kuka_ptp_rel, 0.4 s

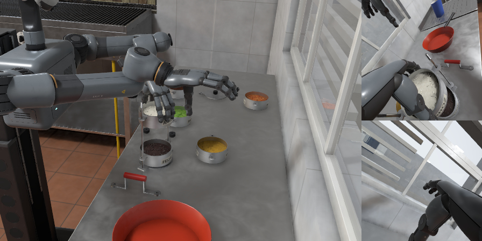R joints 105 91 -98 122 33 -55 96, 661 -244 357, 59 -2 -81, 79 -20 58, 96, tips 17 -27 115, 31 120 115, 6 121 116, -19 121 112. L joints 72 53 -48 111 -101 76 -156, 459 -23 207, -4 4 -100, -68 73 6, 96, tips 17 16 120, 30 -111 120, 6 -114 122, -18 -108 121. Torso joints 671. Base. Camera 676 -1104 764, -10 87 -47, 99 13 3

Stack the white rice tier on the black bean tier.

R: PTP_REL {A1 0.22, A2 0.02, A3 0.11, A4 -0.07, A5 0.40, A6 -0.05, A7 -0.31}
L: PTP_REL {A1 -5.79, A2 -0.62, A3 -3.61, A4 1.64, A5 -6.43, A6 -5.02, A7 0.35}
L: SET_ring({ring_x 0.0, ring_y 0.9, ring_z 0.3})
SET_torso({t1 -2.1})
